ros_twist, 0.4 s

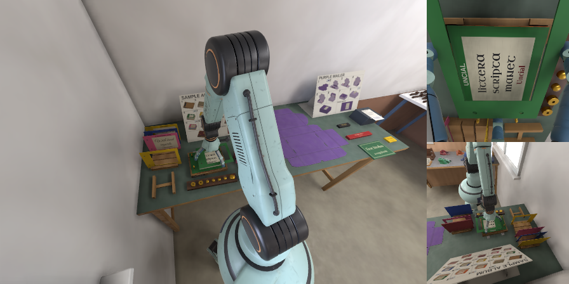R 372 -154 64, -2 1 -100, -51 86 2, 142, tips 0 -88 143, 79 45 141, -76 44 143. Base. Head -43 50. Camera 27 157 731, 47 -45 -76, -69 -73 0

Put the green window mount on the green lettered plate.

twist: {linear: {x: 0.014, y: 0.022, z: -0.002}, angular: {x: -0.01, y: -0.01, z: 0.00}}
gripper: {position: 0.142}
thumb: {thumb_x: 0.000, thumb_y: 0.000, thumb_z: 0.000}
index: {index_x: 0.000, index_y: 0.000, index_z: 0.000}
middle: {middle_x: 0.000, middle_y: 0.000, middle_z: 0.000}
cmd_vel: {linear: {x: 0.000, y: 0.000}, angular: {z: 0.000}}
head: {pan: 0.00, tilt: 0.00}
